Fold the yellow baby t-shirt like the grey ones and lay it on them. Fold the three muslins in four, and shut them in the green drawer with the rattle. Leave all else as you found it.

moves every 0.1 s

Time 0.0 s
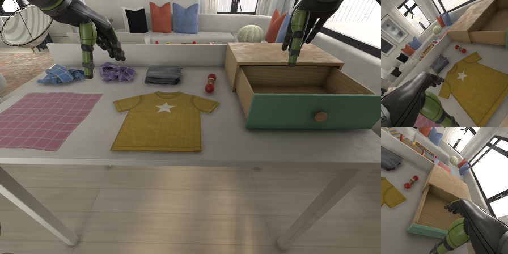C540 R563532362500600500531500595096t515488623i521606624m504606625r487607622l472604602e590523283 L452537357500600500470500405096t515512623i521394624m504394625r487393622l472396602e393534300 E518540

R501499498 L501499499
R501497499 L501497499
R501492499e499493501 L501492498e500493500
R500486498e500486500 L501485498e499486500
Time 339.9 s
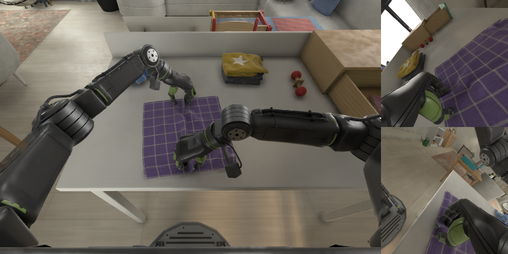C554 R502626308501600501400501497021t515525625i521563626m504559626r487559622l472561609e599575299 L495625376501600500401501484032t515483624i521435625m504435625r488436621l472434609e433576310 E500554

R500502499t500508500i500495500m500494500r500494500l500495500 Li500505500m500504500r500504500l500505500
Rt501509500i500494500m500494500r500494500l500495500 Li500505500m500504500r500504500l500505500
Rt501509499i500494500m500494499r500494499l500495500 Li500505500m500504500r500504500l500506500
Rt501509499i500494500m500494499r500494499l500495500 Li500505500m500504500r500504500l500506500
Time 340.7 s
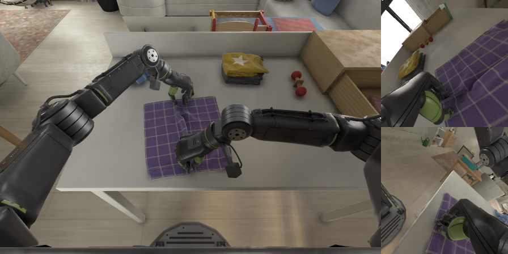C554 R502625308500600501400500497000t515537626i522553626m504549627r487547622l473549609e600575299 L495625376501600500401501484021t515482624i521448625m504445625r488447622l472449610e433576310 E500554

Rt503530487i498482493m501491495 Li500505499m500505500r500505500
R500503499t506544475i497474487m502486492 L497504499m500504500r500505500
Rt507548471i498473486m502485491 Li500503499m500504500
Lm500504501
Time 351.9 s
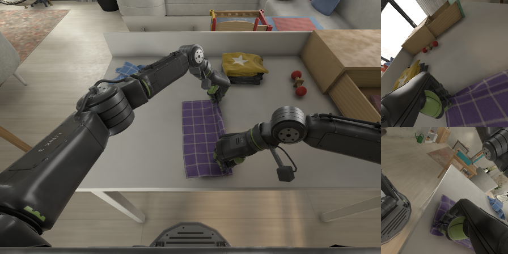C554 R529624307500600500400500506000t516539625i522552626m504547625r487547622l473549609e621567279 L528623376500600501404500474000t517466623i522452625m504456624r488453622l473451610e458568313 E500554

R503499499 L502498499
hold
hold
hold
Rt505540477i497476488m501491494r500502500l499502501 L499499498499499500500t503463481i497520489m501506495r499498501l499498500
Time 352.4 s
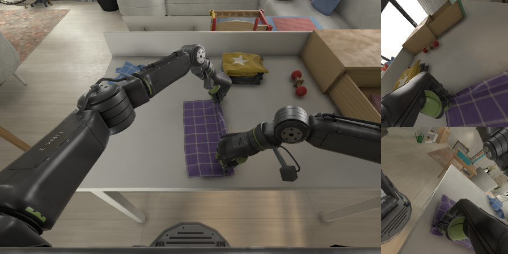C554 R530623307500600500400500506000t516539625i522552626m504547625r487547622l473549609e622567278 L530622376500600501404500472000t517466623i522452625m504456624r488453622l473451610e459567313 E500554

Rt502517491i499498498m500506498r500508500l498510502 Lt500483493i499502498m500491500r499491501l498492501
R501499499t499488500i499516500m500523501r498528502l498522501 L500499499t498508501i500480501m499476502r499472502l498478501e505495501
R502499499t499475501i499522499m500527501r499526500l500523500 L502498499t497519501i500474500m498472502r499471501l500477500e505494500
R504499499501500500500t499471502i499523499m500522500r501518499l501515499 L504498499t498524502i499475499m499480500r501481499
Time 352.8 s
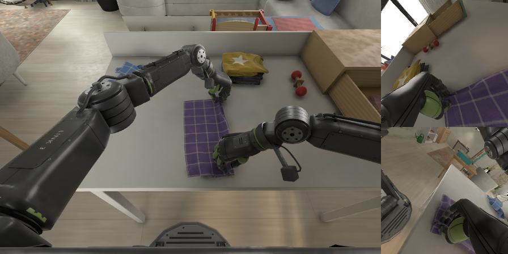C554 R531623307500600500400500506020t515531624i521566626m504567626r486570623l471569611e622566277 L530622376500600500404500472021t516471623i521436626m504434626r486429624l471432611e460566313 E500554

R505499499t500484500i500512499r502507498l501509499 L506499498500498499500t499513501i500487499m500489499r501494498l501491499
R507499499t500496500i500503500m500503500l501506499 L507499498500497499500i500496500l501494499
R508499499500502499500 L507499498500496500500
R509499499t500501500 L509498498500495500500
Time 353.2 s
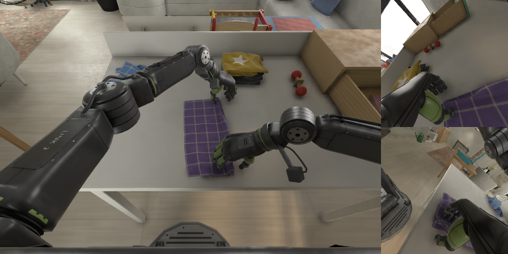C554 R533623307500600500400500506047t515516625i521577625m504577625r488577621l472578610e624565275 L533623376501600499405500469046t515484624i521423625m504423625r487423622l472422609e462566313 E500554

R511499499500502500500 L510498499500495500500l500499500
R511499499500503500500 L511498499500495500500
R512498500500505500500 L511497498500494500500
R511494503500507500500 L511493494501492500500
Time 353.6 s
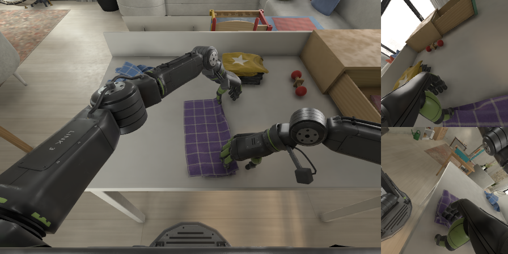C554 R539623307500600500401500512045t515517624i521577626m504577626r488577621l472579609e627563270 L538622376500600499408500460046t515484624i521423625m504423625r487423622l472421609e466565312 E500554

R510489506500509500500 L510489491501491500500
R508483508500511500500 L508483490500490500500
R506478509500513500500 L505477489500489499500
R502472509500514499500 L502471489500487499500
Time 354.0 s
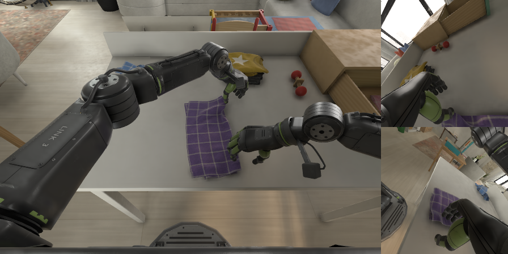C554 R543617310500600500404500528045t515517624i521577626m504577626r488577621l472579609e629560266 L543616372500600500415500447046t515484624i521423625m504423625r487423622l472421609e461561314 E500554

R498469508500514500500 L498469490500487500500
R497479504500509500500 L498479493500492500500
R499492500 L499492497
R499498499500501500500
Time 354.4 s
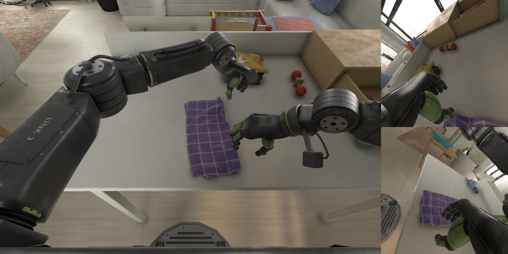C554 R543608313500600500409500541045t515517624i521577626m504577626r488577621l472579609e630558266 L543608370500600500423500437046t515484624i521423625m504423625r487423622l472421609e458556316 E500554

hold
hold
R499499501500502500500 L489497494499497499500
R499499505500506500500 L479496488499495499500
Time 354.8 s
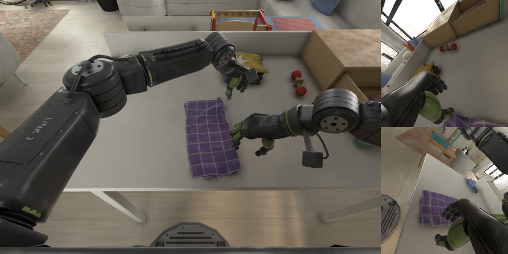C554 R543608313500600500409500542045t515517624i521577626m504577626r488577621l472579609e629558266 L541607369501600499423500436046t515484624i521423625m504423625r487423622l472421609e455555316 E500554

R498499510499510500500 L468495482499492499500
R498499513498513501500e498498506 L462495477498490499500e455491500
R499499515498514501500 L461496475498489499500
R499499517499514501500 L464497475498488499500
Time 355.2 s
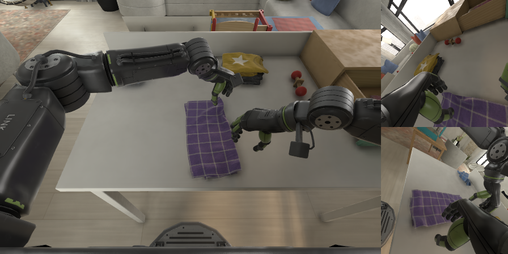C554 R543608318499600498417500556045t515517624i521577626m504577626r488577621l472579609e629558269 L529606362502600498432500427046t515484624i521423625m504423625r487423622l472421609e437553316 E500554

R499499518499514501500 L468499475498488498500
R498499520498514502500 L472500475498488498500
R494503522498515502500 L475504475498488498500
R489508523499516502500 L477509475498488498500e479505493
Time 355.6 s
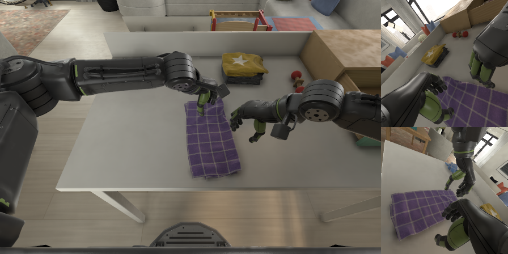C554 R542609328495600495433500574045t515517624i521577626m504577626r488577621l472579609e626560274 L514607350506600497448501414046t515484624i521423625m504423625r487423622l472421609e423554313 E500554

R482513525499516502500 L479517475498487498500e482510493
R478516526499515502500 L481521475499487497500e486514493
R480515522499512502500 L486520480499490498500e490515494
R484511516500509502500 L491514486499493499500
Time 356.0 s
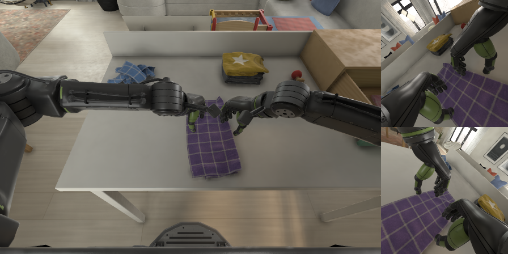C554 R535615338492600495449500586045t515517624i521577626m504577626r488577621l472579609e618566284 L508613342510599497463501407046t515484624i521423625m504423625r487423622l472421609e416558310 E500554

R491505508 L496507492499496499500
L499502496
R500499499
R500499499500500500500
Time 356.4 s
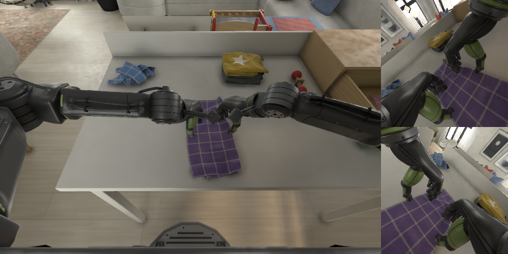C554 R532617341490599495454500589045t515517624i521577626m504577626r488577621l472579609e616568286 L506617339512599497468501405046t515484624i521423625m504423625r487423622l472421609e416560309 E500554

hold
hold
hold
hold
R500507499 L501508499
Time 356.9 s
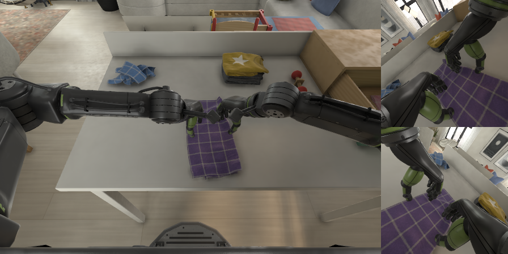C554 R532617341490599495454500589045t515517624i521577626m504577626r488577621l472579609e616568286 L506617339511599497468500405046t515484624i521423625m504423625r487423622l472421609e416560309 E500554

R501522498 L504523500
R501526498 L504526500
R500516498 L502515500
R499506498 L500506499
